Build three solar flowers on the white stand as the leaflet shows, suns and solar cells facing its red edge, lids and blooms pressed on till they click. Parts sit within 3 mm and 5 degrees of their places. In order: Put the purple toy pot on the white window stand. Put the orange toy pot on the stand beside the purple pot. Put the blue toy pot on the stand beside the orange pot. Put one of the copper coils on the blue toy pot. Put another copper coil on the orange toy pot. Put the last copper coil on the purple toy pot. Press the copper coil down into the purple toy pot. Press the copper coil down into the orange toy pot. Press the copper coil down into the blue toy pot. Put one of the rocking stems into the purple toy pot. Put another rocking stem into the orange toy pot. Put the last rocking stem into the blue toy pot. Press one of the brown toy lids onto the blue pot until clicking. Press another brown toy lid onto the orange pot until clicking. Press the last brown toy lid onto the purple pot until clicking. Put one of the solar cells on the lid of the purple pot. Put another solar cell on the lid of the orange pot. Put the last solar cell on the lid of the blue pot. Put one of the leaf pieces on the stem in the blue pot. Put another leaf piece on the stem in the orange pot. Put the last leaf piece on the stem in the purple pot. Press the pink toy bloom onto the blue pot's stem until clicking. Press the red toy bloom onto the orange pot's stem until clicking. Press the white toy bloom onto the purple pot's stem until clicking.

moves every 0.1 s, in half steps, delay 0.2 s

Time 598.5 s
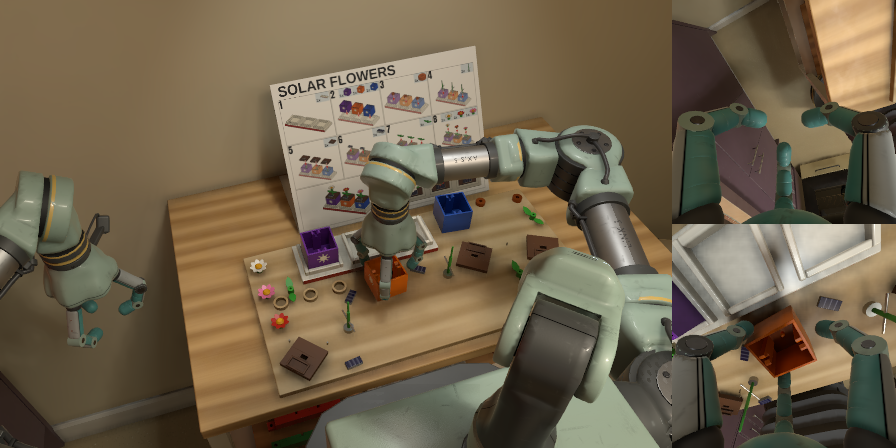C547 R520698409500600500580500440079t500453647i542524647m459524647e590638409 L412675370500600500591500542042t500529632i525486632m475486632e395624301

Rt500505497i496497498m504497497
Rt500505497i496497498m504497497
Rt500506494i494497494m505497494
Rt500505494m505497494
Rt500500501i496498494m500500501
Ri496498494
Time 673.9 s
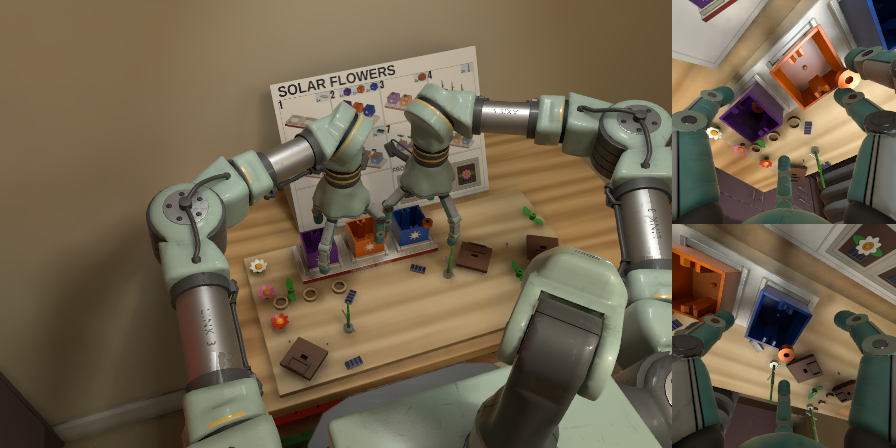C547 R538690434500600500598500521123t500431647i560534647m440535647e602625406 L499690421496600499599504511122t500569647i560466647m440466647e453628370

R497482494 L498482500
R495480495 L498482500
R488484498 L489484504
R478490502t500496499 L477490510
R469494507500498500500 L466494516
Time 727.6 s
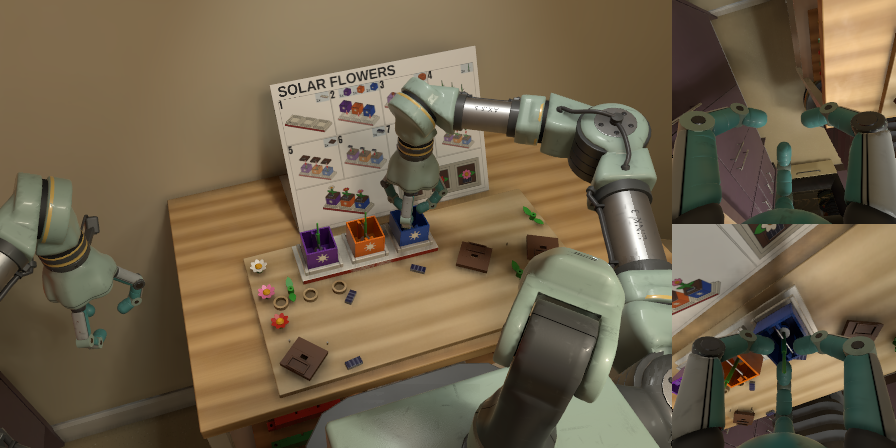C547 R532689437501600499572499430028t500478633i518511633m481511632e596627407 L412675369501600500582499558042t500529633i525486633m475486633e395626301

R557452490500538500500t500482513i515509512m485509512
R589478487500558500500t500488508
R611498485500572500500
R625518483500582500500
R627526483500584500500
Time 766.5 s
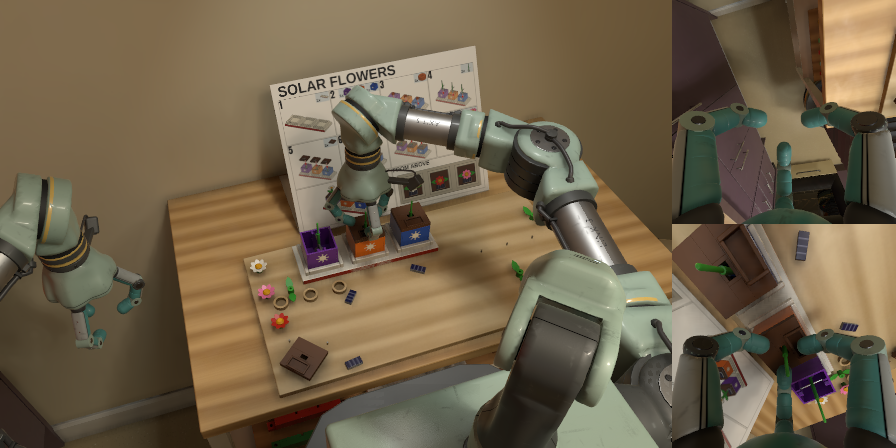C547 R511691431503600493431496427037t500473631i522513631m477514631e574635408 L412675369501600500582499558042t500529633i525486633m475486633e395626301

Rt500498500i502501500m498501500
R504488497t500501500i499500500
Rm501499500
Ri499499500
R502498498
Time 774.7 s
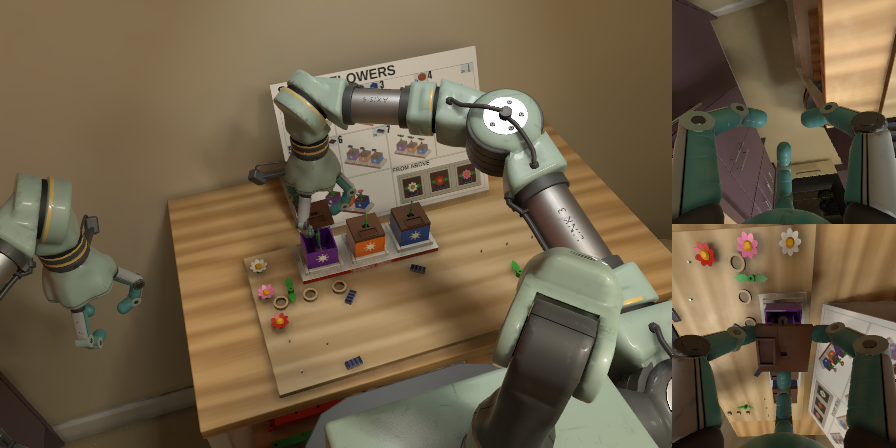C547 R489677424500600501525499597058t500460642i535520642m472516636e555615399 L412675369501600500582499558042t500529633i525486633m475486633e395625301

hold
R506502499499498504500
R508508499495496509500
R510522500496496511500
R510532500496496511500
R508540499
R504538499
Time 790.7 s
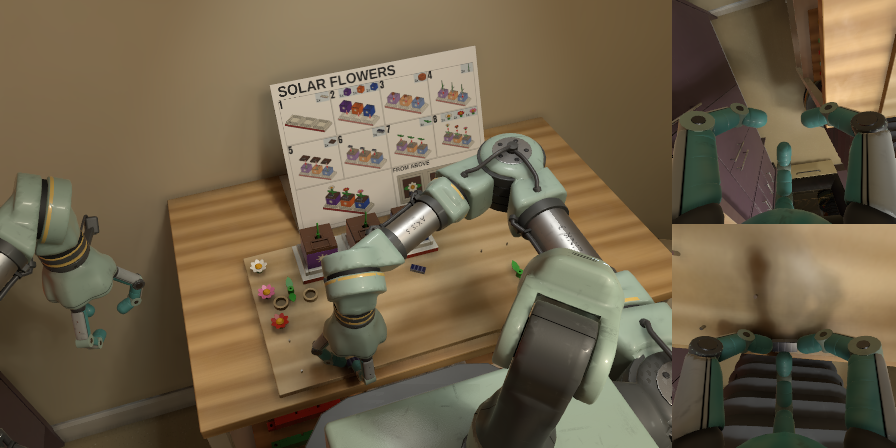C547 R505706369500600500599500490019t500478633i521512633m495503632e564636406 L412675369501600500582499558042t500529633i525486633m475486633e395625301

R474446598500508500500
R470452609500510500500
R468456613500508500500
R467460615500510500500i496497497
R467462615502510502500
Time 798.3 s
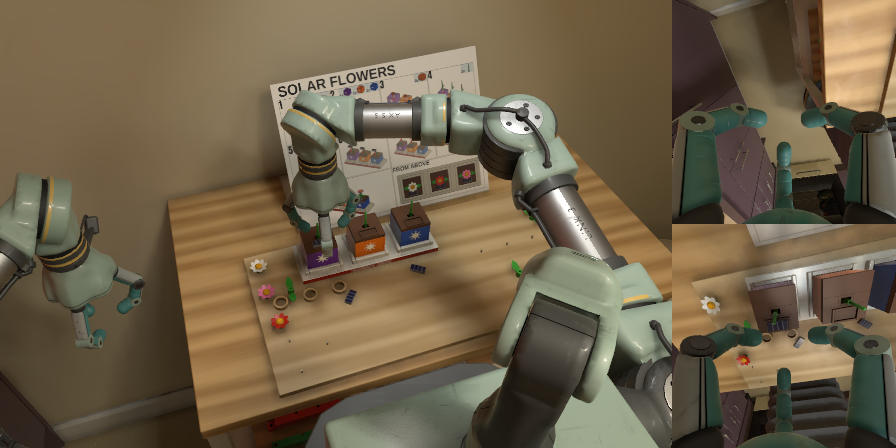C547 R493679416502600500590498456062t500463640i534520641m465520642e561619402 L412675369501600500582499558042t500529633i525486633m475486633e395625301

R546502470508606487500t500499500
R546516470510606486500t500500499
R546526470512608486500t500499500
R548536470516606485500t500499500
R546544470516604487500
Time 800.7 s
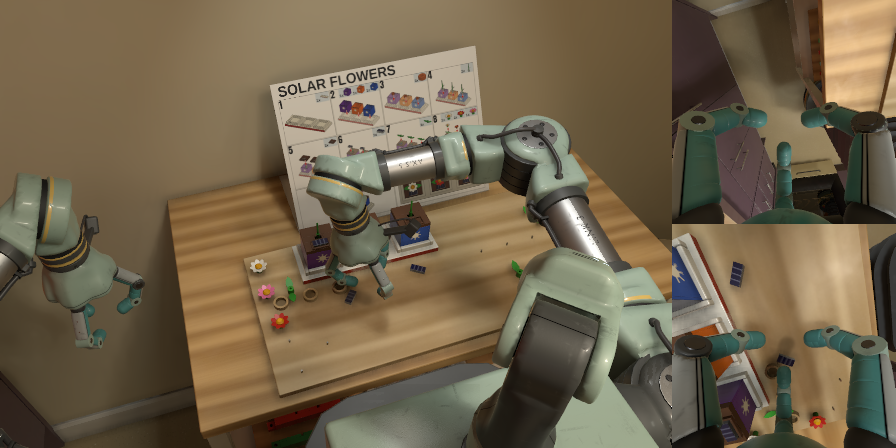C547 R513696403523597500450512414047t500467637i526515635m474515635e570631407 L412675369501600500582499558042t500529633i525486633m475486633e395625301

Rt500507496i494496497m506496497
Rt500500501i499499499m502499499
Rt500502500i495497498m505497498
Rt500499500i503502501m497502501
Rt500500499
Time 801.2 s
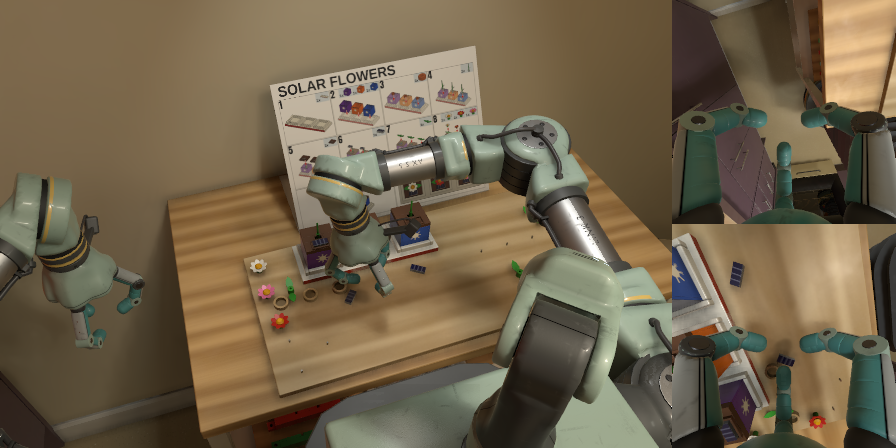C547 R513696403523597500450512414040t500470633i523513631m477513631e570631407 L412675369501600500582499558042t500529633i525486633m475486633e395625301

hold
R502500498498494502500
R498502498497484507500e500512502
R489506496494466513500
R481514495491446520500
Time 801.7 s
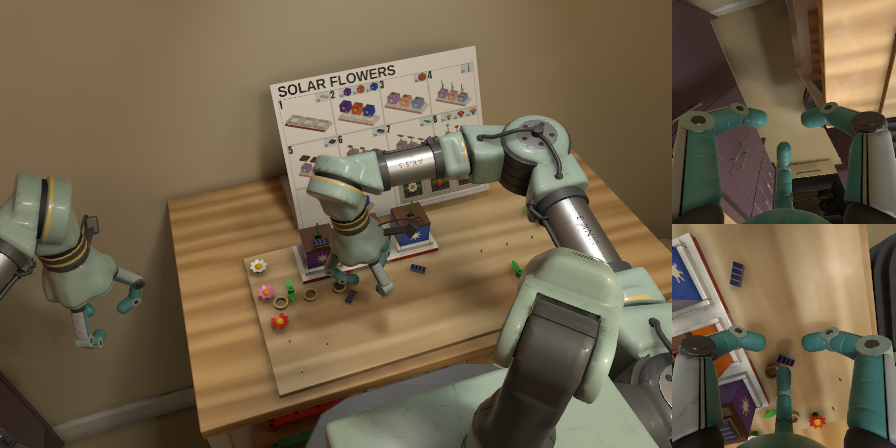C547 R513696403523597500450511414044t500470632i526515632m474515632e570631407 L412675369501600500582499558042t500529633i525486633m475486633e395625301

R477524494490430524500
R472534493490422526500
R475540494492428524500
R481544493495444519500
R489538496498464512500
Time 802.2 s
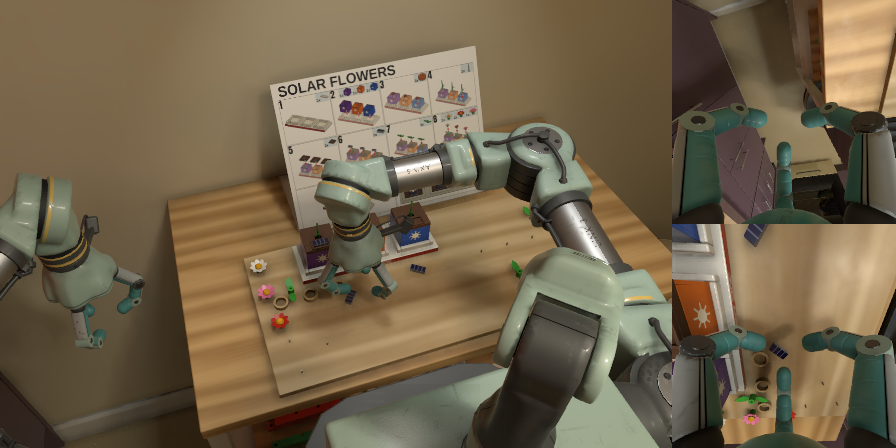C547 R508701402507600500493501400044t500470632i526515632m474515632e574638408 L412675369501600500582499558042t500529633i525486633m475486633e395625301

R497526496
R502512498501494504500t500506500i496498500m504498500
R502504500
Rm504498500
Rt500503500i496498500m504498500
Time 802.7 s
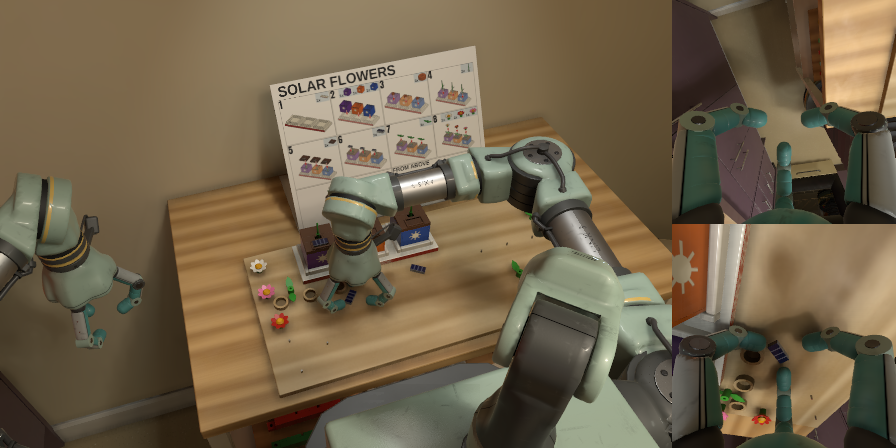C547 R505708402500600499514499401043t500471632i526515632m474515632e575642408 L412675369501600500582499558042t500529633i525486633m475486633e395625301

Rt500503500m504498500
Ri496498500m504498500
Rt500498500i496498500m499500500
Ri496498501m499500500
Ri496498501
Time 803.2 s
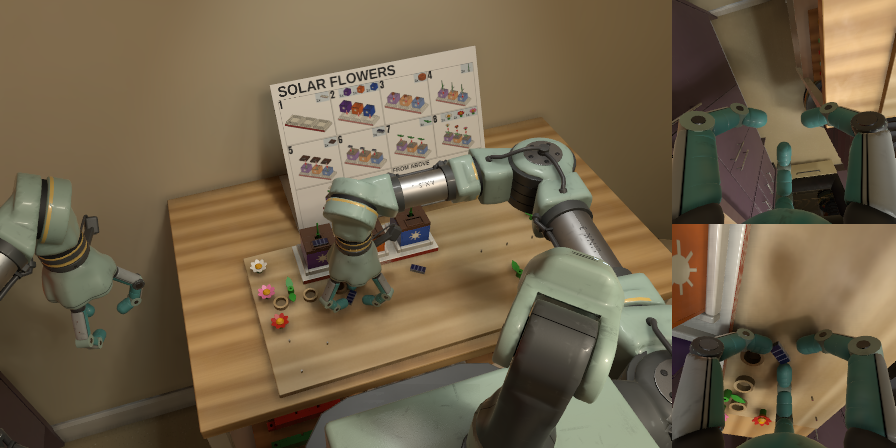C547 R505708402500600500514500401031t500477633i520512632m480512633e575642408 L412675369501600500582499558042t500529633i525486633m475486633e395625301

Ri496497500
Ri496497500
Ri496497500
Ri496497500
Ri495497500
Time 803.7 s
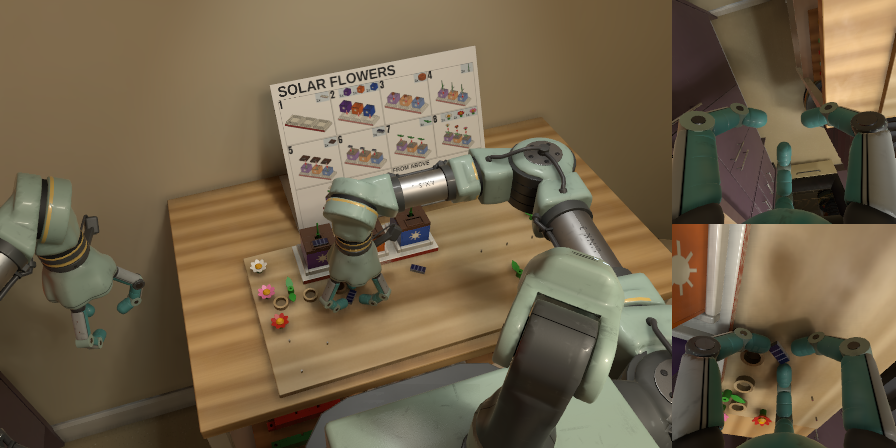C547 R505708402500600500514500401028t500475632i514508633m479512633e575642408 L412675369501600500582499558042t500529633i525486633m475486633e395625301

Ri495497500
Ri495498500
Ri495497500
Rt500502500i499499499m501499500
Rt500505499i497498497m505497498
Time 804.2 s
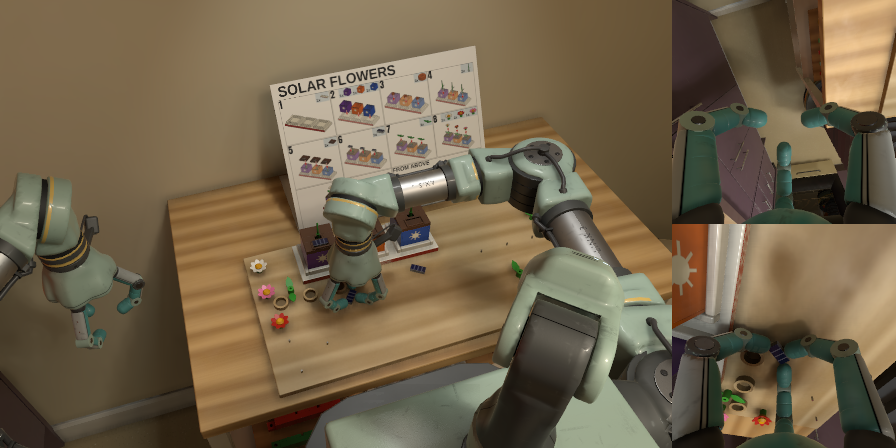C547 R505708402500600500514500401023t500475632i508504633m479512633e575642408 L412675369501600500582499558042t500529633i525486633m475486633e395625301

Rt500507500i498499500m504497500
Rt500502500i499500500m501499500
Rt500503498i497499498m503497497
Rt500504497i496498497m505495496
Rt500503498i498499498m504497497
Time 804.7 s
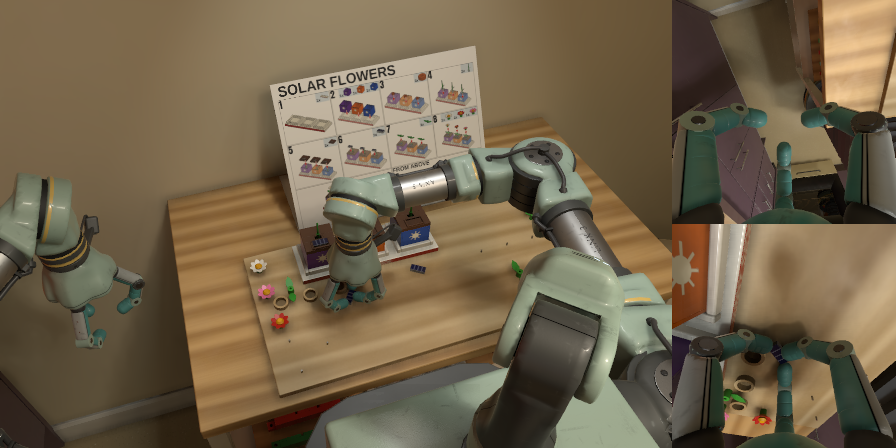C547 R505708402500600500514500401019t500477634i505503632m480513634e575642408 L412675369501600500582499558042t500529633i525486633m475486633e395625301

hold
Ri499499499
Rm503496498
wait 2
R504488497
R504472501500504500500
R506446509500512500500
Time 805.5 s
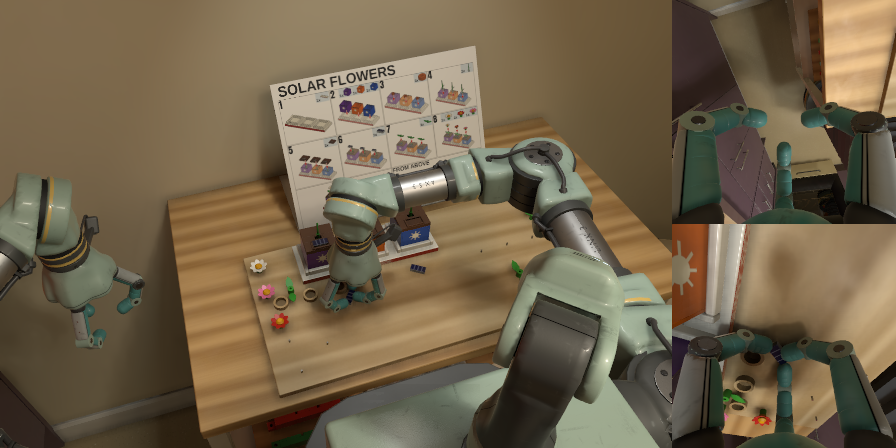C547 R505708402500600500514500401019t500477633i504503631m480513633e575642408 L412675369501600500582499558042t500529633i525486633m475486633e395625301

R510426521500524500500
R514412536500542500500
R521408551500558500500
R523416565500574500500
R526430573500582500500
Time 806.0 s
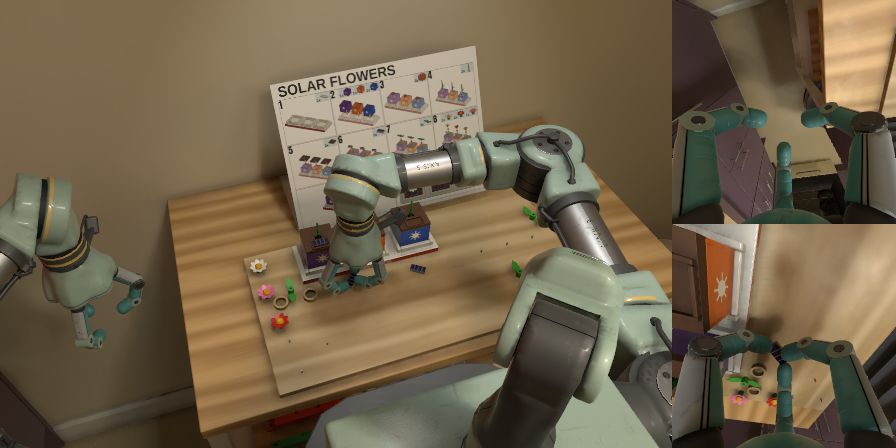C547 R506697405500600500502500400019t500477633i504503631m480513633e577635408 L412675369501600500582499558042t500529633i525486633m475486633e395625301

R526454573500584500500
R525478567502578500500t500504497m504495497
R521500551502560500500i498499499
R516512534502540500500
R509512515
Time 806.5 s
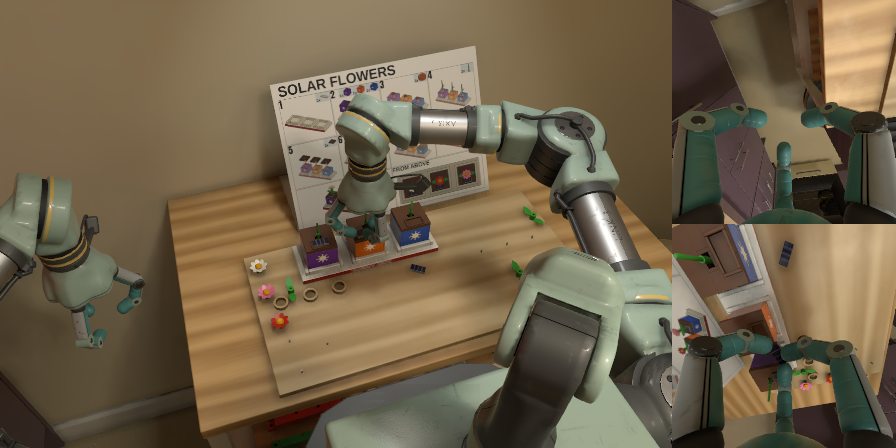C547 R512684422499600500442500419019t500477633i504503631m480513633e581629408 L412675369500600500582499558042t500529633i525486633m475486633e395625301

R505506505t500504498i499500500m503496497
hold
R504498497500500500500
hold
hold
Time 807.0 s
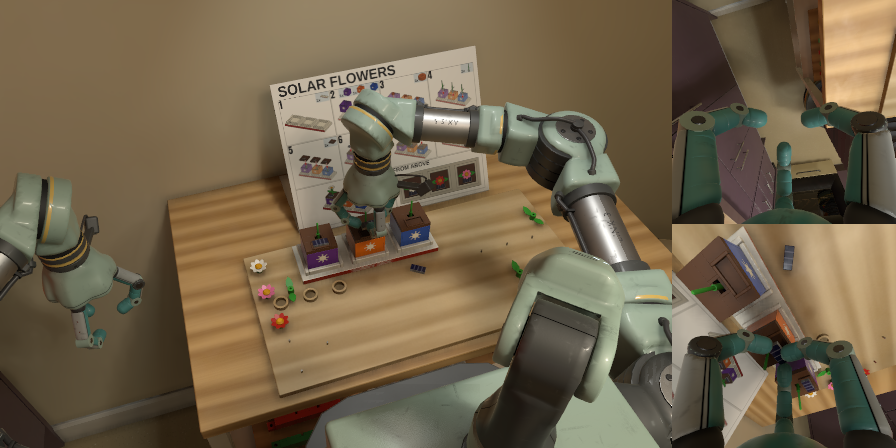C547 R513686425500600501432500427019t500477633i504503632m479513633e582631408 L412675369501600500582499558042t500529633i525486633m475486633e395625301

hold
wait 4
R502500500
R502504498500502500500
R502510498
R504514497
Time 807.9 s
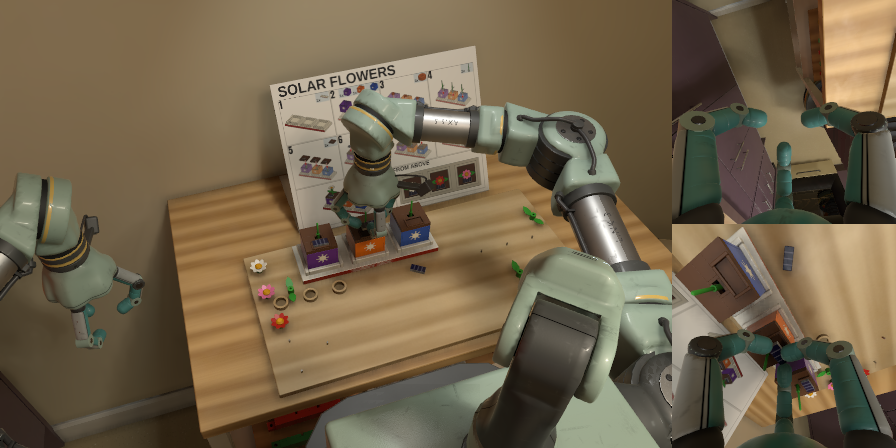C547 R513686425500600500432500427019t500477632i504503632m479513632e582631408 L412675369501600500582499558042t500529633i525486633m475486633e395625301

R504514497
R504512497
hold
R502504498
hold
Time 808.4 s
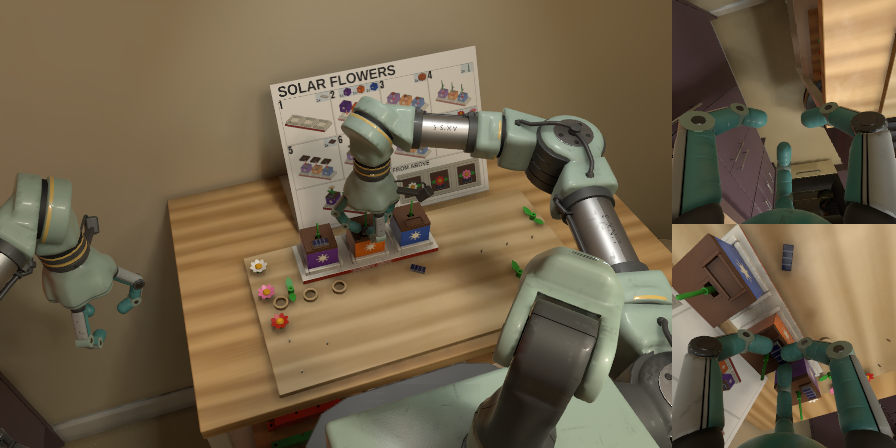C547 R513689425500600500431500427019t500477632i504503632m479513632e582633408 L412675369501600500582499558042t500529633i525486633m475486633e395625301

hold
hold
Rt500503499m503497498
Rt500501500m501499500
Rt500499500i501500500m499500500
Rt500498500i502501500m498501500
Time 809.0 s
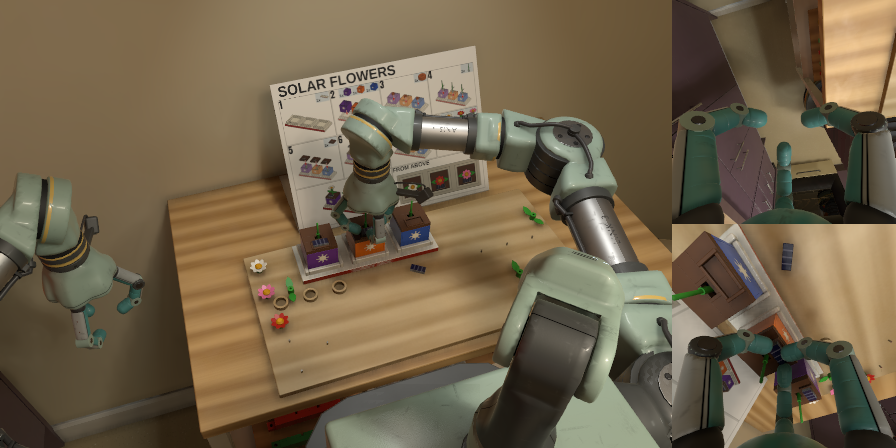C547 R513690425500600500431500427019t500477633i504503632m479513632e582633408 L412675369501600500582499558042t500529633i525486633m475486633e395625301

Rt500496500i504502500m496502500
Rt500493500i512507501m493504501
Rt500497500i517510501m496502500
Rt500500499m500500499
R504498499t500502500m503498500
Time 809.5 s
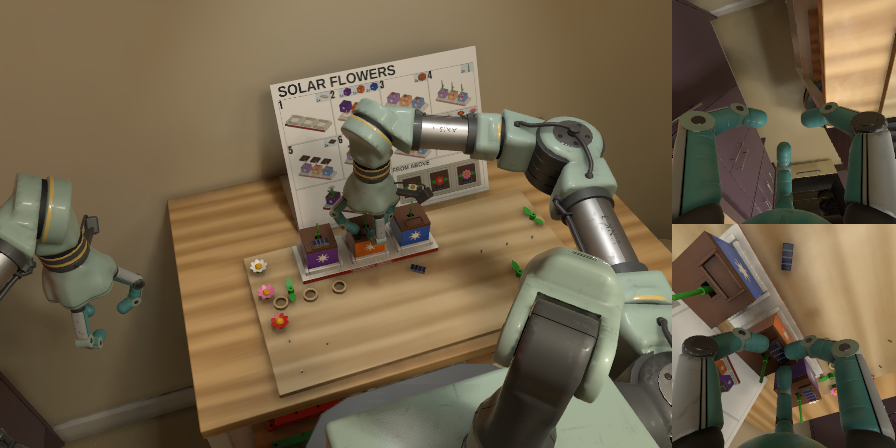C547 R513690425500600500431500427034t500471633i514508632m474516633e582633408 L412675369501600500582499558042t500529633i525486633m475486633e395625301

R502498502i504502500m503498500
R501498506
R499498508
R498498511
R498496511
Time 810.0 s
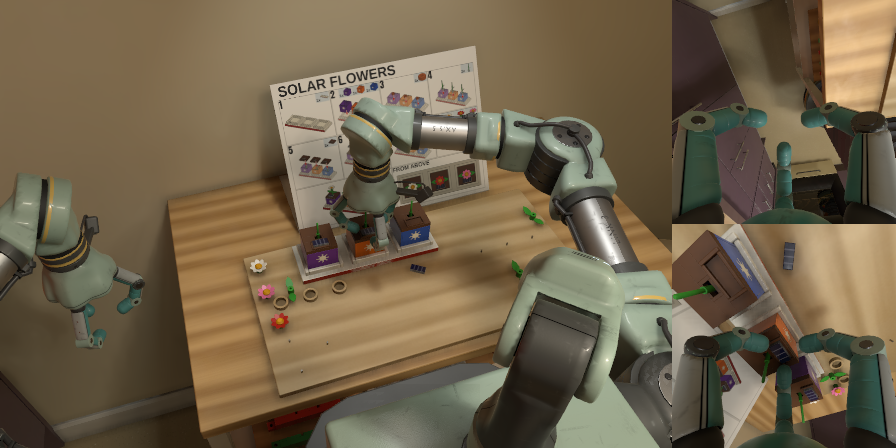C547 R513690425500600500431500427038t500473633i523513633m477514633e582633408 L412675369501600500582499558042t500529633i525486633m475486633e395625301

R498496512
R498496511
R498498512
R498498511
R500498510
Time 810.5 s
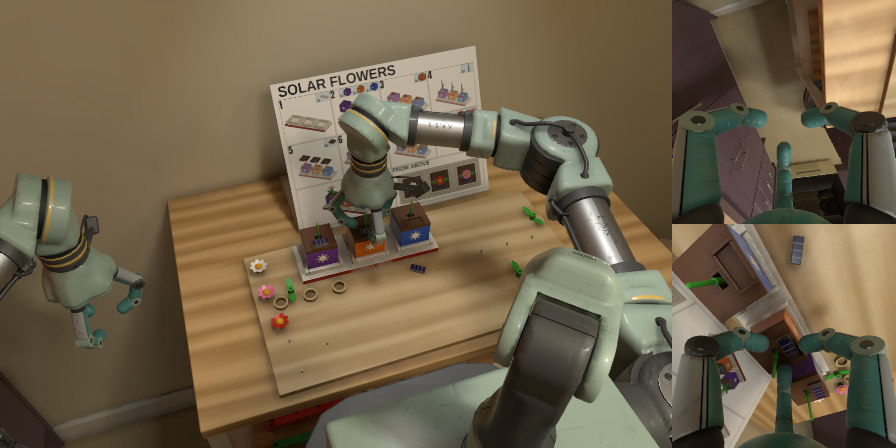C547 R512690428500600500431500427038t500473633i523513633m477514633e580633408 L412675369501600500582499558042t500529633i525486633m475486633e395625301

R501498506
Rt500498500i502501500m498501500
R505496495
R506496487
R509496480
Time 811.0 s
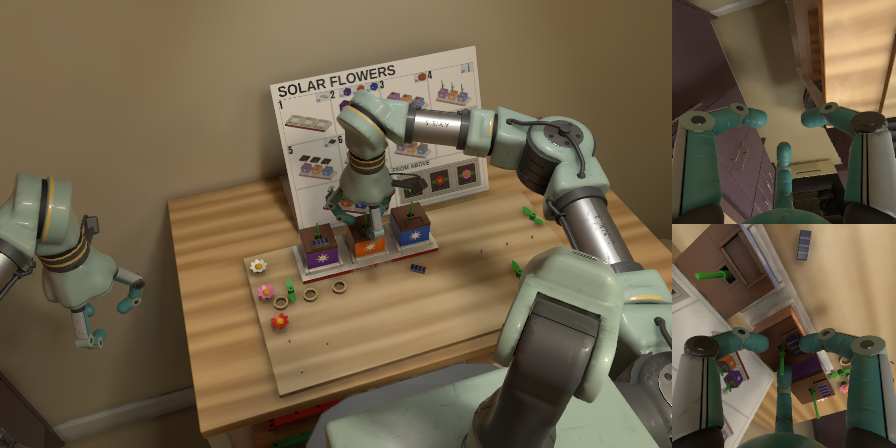C547 R511690430500600500431500427039t500472633i523514633m476514633e579633408 L412675369501600500582499558042t500529633i525486633m475486633e395625301

R508496478
R510496478e506508501
R508494478e504508501
R507486483
R506478489
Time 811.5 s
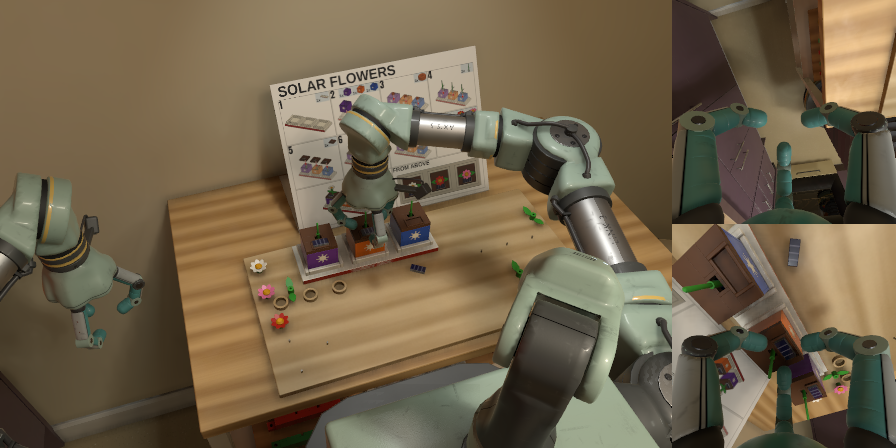C547 R512689426500600500431500427042t500471633i525514633m475515633e581633408 L412675369501600500582499558042t500529633i525486633m475486633e395625301

R505480493
hold
hold
hold
hold
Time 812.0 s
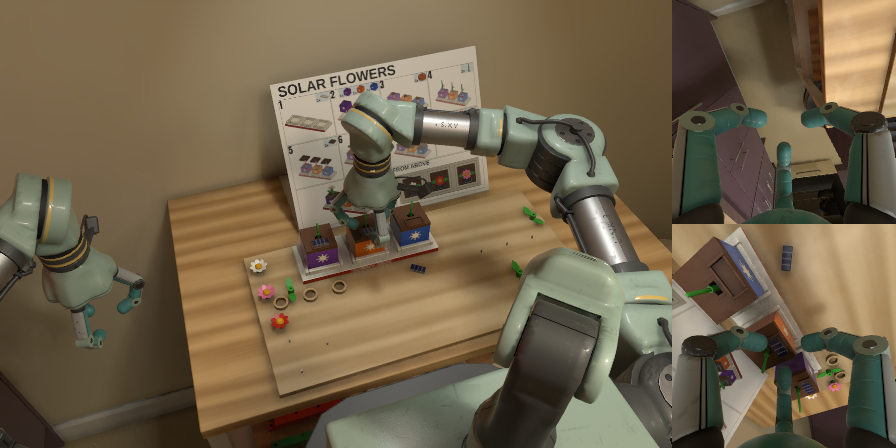C547 R513687425500600500431500427042t500471633i525514633m475515633e582632408 L412675369501600500582499558042t500529633i525486633m475486633e395625301

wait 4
R506488499
R513476496500502498500t500497500i503502500m497502500
R533464492499502494500t500494505i511506510m490506510
R554462485496500489500t500489510
R578474481495500485500
R595496476495500481500t500495505
R602520477497500480500t500496502m499500501
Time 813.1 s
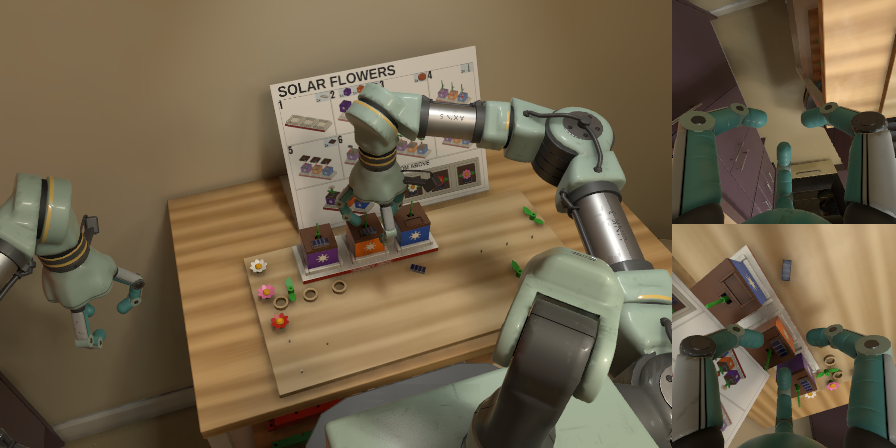C547 R519681423504600499431502428062t500463640i534520641m466520642e586627408 L412675369501600500582499558042t500529633i525486633m475486633e395625301

R600538477497500480500t500499500
R588554479495500483500t500500499
R574562481495500485500t500500499
R550558485496500489500
R531544491t500499500
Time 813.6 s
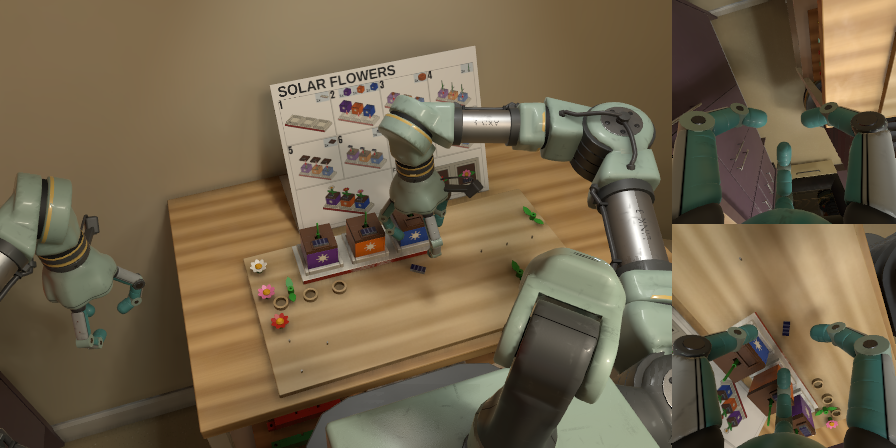C547 R539688418518598496432509428066t500460643i536521643m464521643e599629407 L412675369501600500582499558042t500529633i525486633m475486633e395626301

R515526495499500496500
hold
hold
hold
hold
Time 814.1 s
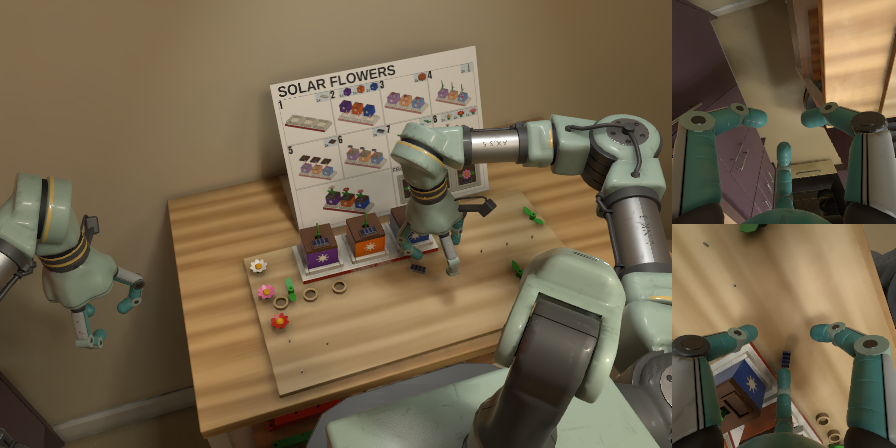C547 R545696417522597495432512427067t500459643i536521643m464520643e601632407 L412675369501600500582499558042t500529633i525486633m475486633e395626301

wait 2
R502508498
R502518498
R502528498500500502500
R504530497
R504524497
R505516495
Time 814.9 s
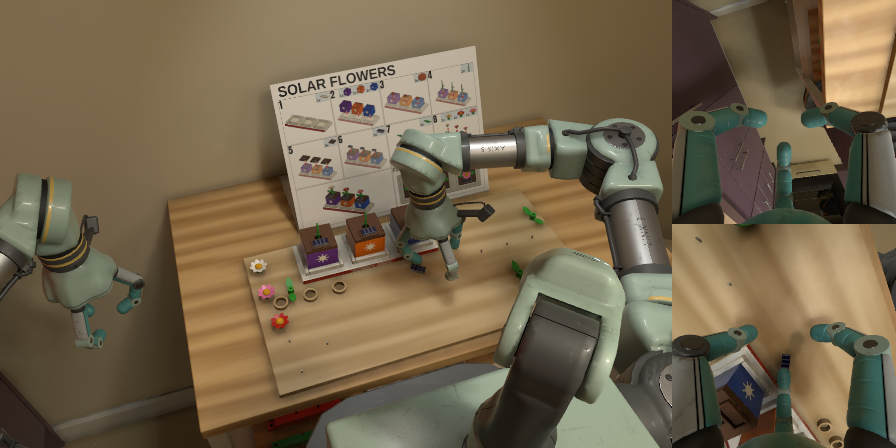C547 R544700417522597495432511427067t500459643i536521643m464520643e601635408 L412675369501600500582499558042t500529633i525486633m475486633e395626301

R506506489
R509502480
R511500472
R513500467
R511500472m500502501
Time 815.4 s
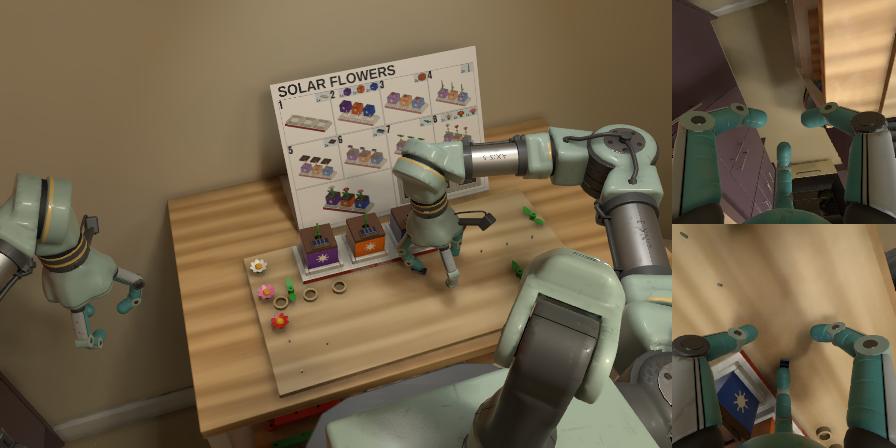C547 R545702414521598495432511427066t500459643i536521643m465519643e602637408 L412675369501600500582499558042t500529633i525486633m475486633e395626301

R510500478
hold
Rm499502501
R503500495
hold
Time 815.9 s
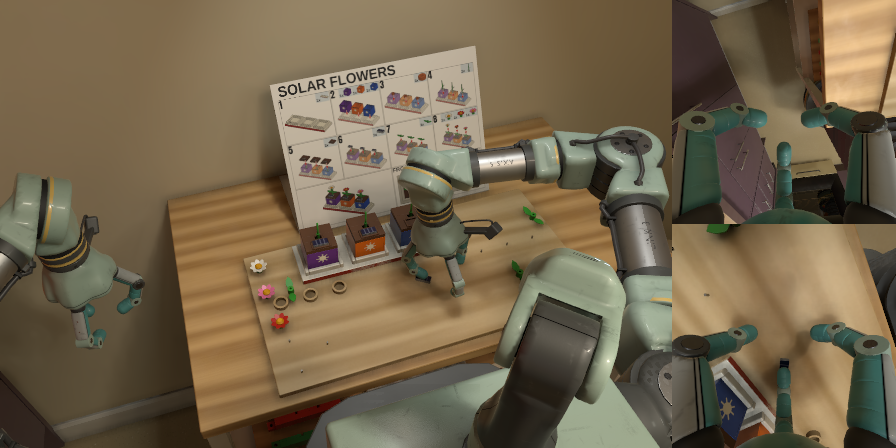C547 R547702410521598495432511427066t500459643i536521643m466520643e604637407 L412675369501600500582499558042t500529633i525486633m475486633e395626301

hold
R502492498498494500500m498502501
R500482498496484503500t500503498i496498495m502499496
R496472499493464505500t500507493i490494490m509495490
R490466500491444510500i494497494m509494490
R486470500490426514500i496498494m503498494
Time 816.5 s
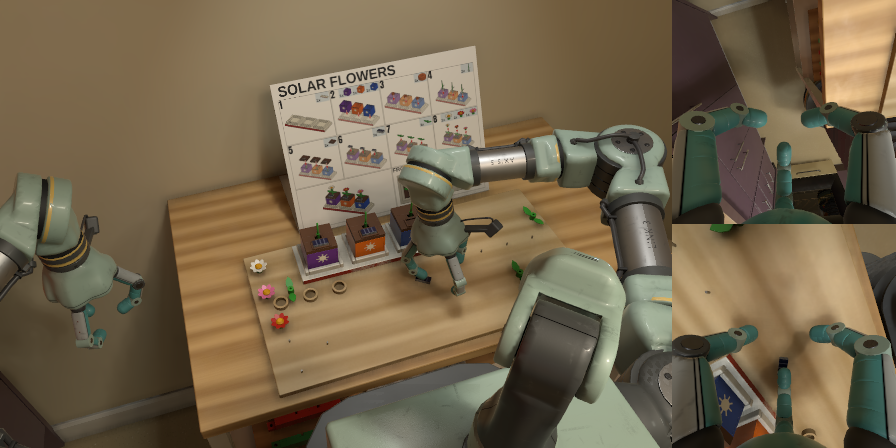C547 R546700410520598495436509424062t500460642i533519640m466520641e604636407 L412675369501600500582499558042t500529633i525486633m475486633e395626301

R482476499489416516500i498499497m502499497
R482486499489410516500t500500499i498499498
R482492501491408516500t500502497
R482496501493406517500t500504497
R482498501495408517500t500503500i497498499m503498499
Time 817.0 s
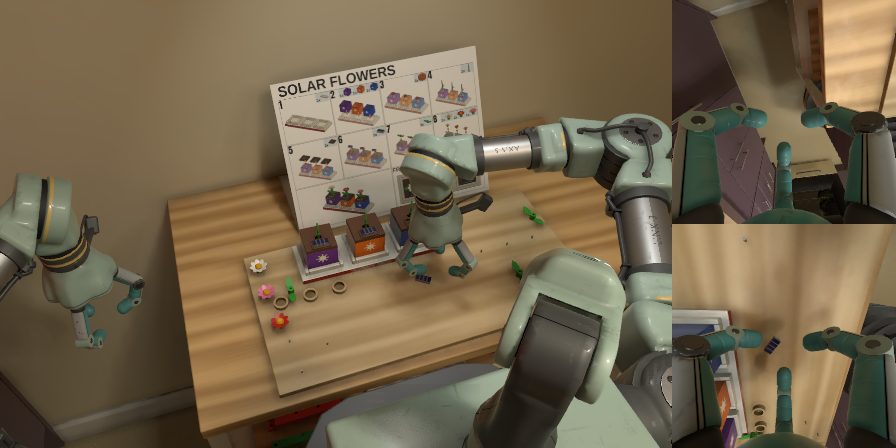C547 R542696410512599497495498400047t500466635i526515633m474515632e605631406 L412675369501600500582499558042t500529633i525486633m475486633e395626301

R484502499496410515500t500502499i500499500m500500501
R486508500500416514500t500501499i496498498m503498499
R488510500502432510500i501501501m499501501
R492510499501452508500
R496504499501474504500i502501501
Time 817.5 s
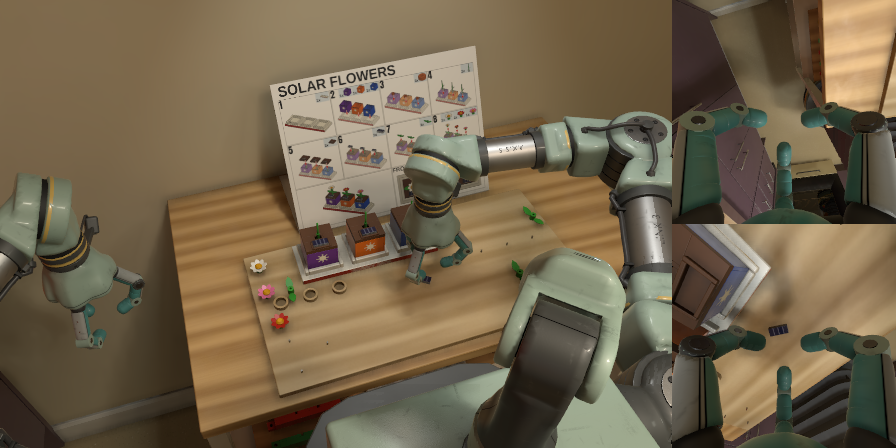C547 R537697411502600500557499418041t500470632i524514632m476514632e606630406 L412675369501600500582499558042t500529633i525486633m475486633e395626301

Rm499500500
hold
hold
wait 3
R504512497
R504528497500502500500
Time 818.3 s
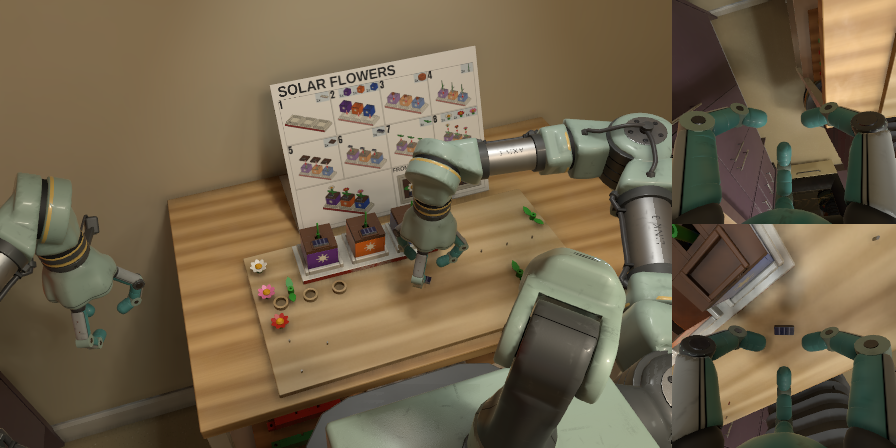C547 R537698411500600500566500425044t500470632i526515633m474515633e606631406 L412675369501600500582499558042t500529633i525486633m475486633e395626301

R504546497498502502500
R502550498498504502500
R504542497
R504526497
hold
